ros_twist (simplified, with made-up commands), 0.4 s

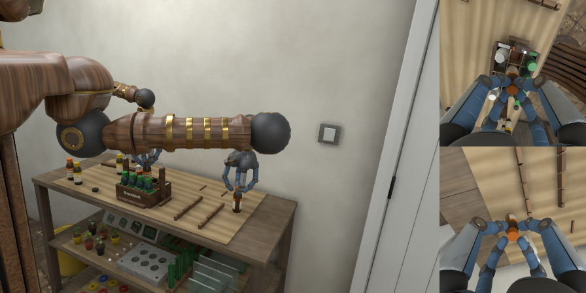R 660 -423 961, 0 10 -99, 86 50 5, 36, tips 0 -28 178, 28 0 179, 0 28 179, -28 0 179. L 553 -20 1029, 0 1 -100, -50 -86 -1, 19, tips 0 18 179, 19 0 178, 0 -21 179, -20 0 179. Base. Camera -371 -839 1497, 85 42 -30, 46 -89 5

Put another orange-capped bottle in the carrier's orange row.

right_twist: {linear: {x: 0.000, y: 0.001, z: -0.001}, angular: {x: 0.00, y: 0.00, z: 0.00}}
right_gripper: {position: 0.036}
right_thumb: {thumb_x: 0.000, thumb_y: 0.000, thumb_z: 0.000}
right_index: {index_x: 0.000, index_y: 0.000, index_z: 0.000}
right_middle: {middle_x: 0.000, middle_y: 0.000, middle_z: 0.000}
right_ring: {ring_x: 0.000, ring_y: 0.000, ring_z: 0.000}
left_twist: {linear: {x: 0.001, y: -0.001, z: -0.097}, angular: {x: 0.00, y: 0.00, z: 0.00}}
left_gripper: {position: 0.005}
left_thumb: {thumb_x: 0.000, thumb_y: 0.000, thumb_z: 0.000}
left_index: {index_x: 0.000, index_y: 0.000, index_z: 0.000}
left_middle: {middle_x: 0.000, middle_y: 0.000, middle_z: 0.000}
left_ring: {ring_x: 0.000, ring_y: 0.000, ring_z: 0.000}
cmd_vel: {linear: {x: 0.000, y: 0.000}, angular: {z: 0.000}}
